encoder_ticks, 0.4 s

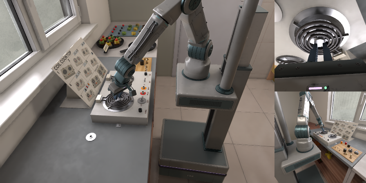R joints -65 34 -25 109 -16 37 93, 471 292 87, 32 -24 -91, 59 80 0, 13. Torso joints 483. Base. Camera 214 990 668, 17 -78 -60, -98 -18 -4
1306,2436,1760,3284,1865,2471,3110,13,483,0,0,2048

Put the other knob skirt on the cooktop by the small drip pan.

1409,2477,1879,3103,1950,2574,2943,60,483,0,0,2048
